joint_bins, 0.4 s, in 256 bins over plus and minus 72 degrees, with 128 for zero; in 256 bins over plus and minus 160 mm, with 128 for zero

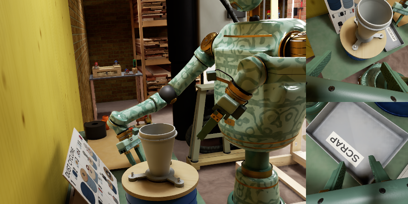R joints 38 27 -36 58 103 -112 -78, 443 -245 869, -27 39 -88, 82 58 0, 51. L joints 85 77 -88 135 96 -60 25, 391 213 1153, 38 -47 -80, -78 -62 -1, 110. Torso joints 462. Base. Camera 849 877 1436, -39 -89 -24, -91 41 -6

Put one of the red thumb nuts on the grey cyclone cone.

128 128 128 127 128 128 127 119 128 127 128 128 128 128 129 255 128 128 111 126
